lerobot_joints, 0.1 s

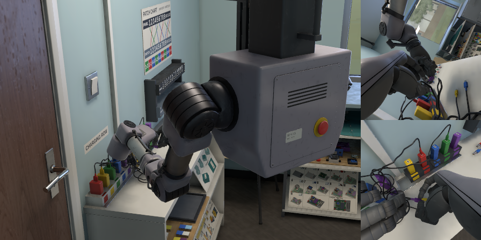R joints 52 -11 43 15 -73 30, 689 -52 91, -27 59 -76, 91 -10 -40, 0, tips 16 36 108, 22 55 110, 5 45 62, -12 42 56, -28 40 51. L joints 31 -10 75 61 -60 -94, 674 -7 126, 61 -44 -66, -6 80 -60, 22, tips 18 -29 125, 22 -66 125, 5 -66 125, -11 -32 67, -26 -32 61. Torso joints 457. Base. Camera -713 730 785, 79 -50 -34, -54 -84 -3
{"right_j1.pos": 52.1, "right_j2.pos": -11.0, "right_j3.pos": 43.3, "right_j4.pos": 15.3, "right_j5.pos": -72.8, "right_j6.pos": 29.9, "right_grip.pos": 0, "right_thumb_x.pos": 15.5, "right_thumb_y.pos": 35.6, "right_thumb_z.pos": 107.9, "right_index_x.pos": 21.6, "right_index_y.pos": 55.2, "right_index_z.pos": 109.6, "right_middle_x.pos": 5.0, "right_middle_y.pos": 44.8, "right_middle_z.pos": 62.4, "right_ring_x.pos": -11.7, "right_ring_y.pos": 42.1, "right_ring_z.pos": 56.5, "right_little_x.pos": -27.6, "right_little_y.pos": 39.7, "right_little_z.pos": 51.3, "left_j1.pos": 30.5, "left_j2.pos": -9.6, "left_j3.pos": 74.6, "left_j4.pos": 60.6, "left_j5.pos": -60.1, "left_j6.pos": -94.1, "left_grip.pos": 23, "left_thumb_x.pos": 18.2, "left_thumb_y.pos": -28.6, "left_thumb_z.pos": 124.7, "left_index_x.pos": 22.2, "left_index_y.pos": -66.3, "left_index_z.pos": 125.1, "left_middle_x.pos": 5.0, "left_middle_y.pos": -65.6, "left_middle_z.pos": 124.9, "left_ring_x.pos": -10.6, "left_ring_y.pos": -32.4, "left_ring_z.pos": 67.2, "left_little_x.pos": -25.9, "left_little_y.pos": -32.2, "left_little_z.pos": 60.6, "t1.pos": 457.2, "forward.pos": 0.0, "left.pos": 0.0, "turn_left.pos": 0.0}

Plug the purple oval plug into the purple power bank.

{"right_j1.pos": 52.1, "right_j2.pos": -11.0, "right_j3.pos": 43.3, "right_j4.pos": 15.3, "right_j5.pos": -72.8, "right_j6.pos": 29.9, "right_grip.pos": 0, "right_thumb_x.pos": 16.3, "right_thumb_y.pos": 39.8, "right_thumb_z.pos": 106.4, "right_index_x.pos": 21.7, "right_index_y.pos": 50.8, "right_index_z.pos": 107.0, "right_middle_x.pos": 5.0, "right_middle_y.pos": 44.8, "right_middle_z.pos": 62.3, "right_ring_x.pos": -11.6, "right_ring_y.pos": 42.2, "right_ring_z.pos": 56.5, "right_little_x.pos": -27.2, "right_little_y.pos": 39.0, "right_little_z.pos": 51.6, "left_j1.pos": 29.3, "left_j2.pos": -9.0, "left_j3.pos": 77.3, "left_j4.pos": 60.4, "left_j5.pos": -61.1, "left_j6.pos": -92.8, "left_grip.pos": 23, "left_thumb_x.pos": 18.3, "left_thumb_y.pos": -27.9, "left_thumb_z.pos": 124.5, "left_index_x.pos": 21.6, "left_index_y.pos": -66.6, "left_index_z.pos": 124.8, "left_middle_x.pos": 5.0, "left_middle_y.pos": -65.7, "left_middle_z.pos": 124.9, "left_ring_x.pos": -11.0, "left_ring_y.pos": -32.7, "left_ring_z.pos": 67.5, "left_little_x.pos": -25.8, "left_little_y.pos": -32.8, "left_little_z.pos": 60.3, "t1.pos": 457.2, "forward.pos": 0.1, "left.pos": 0.0, "turn_left.pos": 0.0}
